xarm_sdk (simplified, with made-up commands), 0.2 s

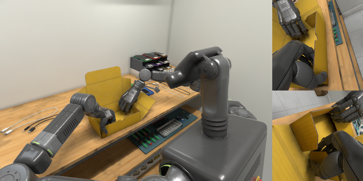R 578 -90 841, 30 10 -95, -33 94 -1, 17, tips 17 31 123, 21 66 126, 2 59 124, -13 57 121, -28 61 109. L 496 92 862, 0 0 -100, -31 95 0, 25, tips 21 -29 123, 20 -64 125, 4 -72 124, -13 -75 122, -28 -67 109. Base. Camera -29 392 1384, 66 -59 -47, -66 -75 3
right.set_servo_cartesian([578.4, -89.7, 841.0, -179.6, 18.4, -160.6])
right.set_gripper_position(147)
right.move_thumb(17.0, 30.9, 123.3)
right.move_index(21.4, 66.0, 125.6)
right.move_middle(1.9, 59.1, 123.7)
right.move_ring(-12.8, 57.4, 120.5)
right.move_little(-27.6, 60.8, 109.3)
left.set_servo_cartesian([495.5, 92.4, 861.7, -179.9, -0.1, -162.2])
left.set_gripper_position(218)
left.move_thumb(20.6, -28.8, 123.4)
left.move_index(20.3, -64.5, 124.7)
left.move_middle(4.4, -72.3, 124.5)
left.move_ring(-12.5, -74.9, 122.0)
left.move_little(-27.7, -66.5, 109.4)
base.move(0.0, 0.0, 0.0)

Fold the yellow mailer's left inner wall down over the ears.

right.set_servo_cartesian([577.2, -89.3, 845.8, -179.6, 18.3, -160.6])
right.set_gripper_position(208)
right.move_thumb(14.0, 23.9, 124.3)
right.move_index(20.4, 66.0, 125.6)
right.move_middle(3.9, 65.0, 124.7)
right.move_ring(-12.8, 65.4, 121.5)
right.move_little(-27.6, 67.8, 109.3)
left.set_servo_cartesian([495.7, 92.3, 861.2, -180.0, -0.2, -162.4])
left.set_gripper_position(86)
left.move_thumb(15.5, -34.8, 122.4)
left.move_index(21.0, -62.6, 124.3)
left.move_middle(4.4, -71.5, 124.2)
left.move_ring(-12.5, -72.8, 121.7)
left.move_little(-27.6, -66.4, 109.4)
base.move(-0.1, 0.0, 0.0)
